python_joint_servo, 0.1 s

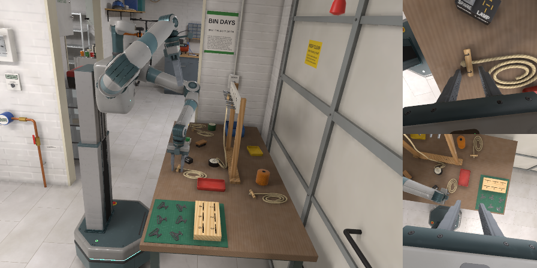R joints 133 63 -85 120 -62 109 -118, 434 -346 609, 25 0 -97, 0 -100 -1, 48. L joints 80 -8 -122 92 77 -60 9, 429 -137 14, 0 0 -100, 99 -14 -1, 47. Torso joints 826. Base. Camera 504 -1640 899, 3 92 -39, 100 -1 8
right.servo_j([2.327, 1.100, -1.480, 2.089, -1.084, 1.907, -2.055])
right.gripper.move(0.048)
left.servo_j([1.388, -0.146, -2.133, 1.605, 1.344, -1.054, 0.150])
left.gripper.move(0.047)
torso.move(0.826)
base.move(0.000, 0.000, 0.000)

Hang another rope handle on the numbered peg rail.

left.servo_j([1.389, -0.144, -2.136, 1.614, 1.332, -1.051, 0.163])
left.gripper.move(0.007)
